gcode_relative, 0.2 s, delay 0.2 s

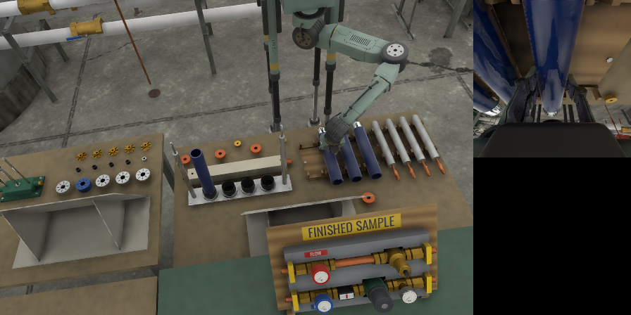R 614 2 719, -34 0 -94, 0 -100 0, 46. Base. Camera 1564 -307 2007, -61 -5 -79, 10 99 -13

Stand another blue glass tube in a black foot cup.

G91 G1 X-0.9 Y-1.1 Z35.0 A0.0 B0.0 C0.0 S35.8
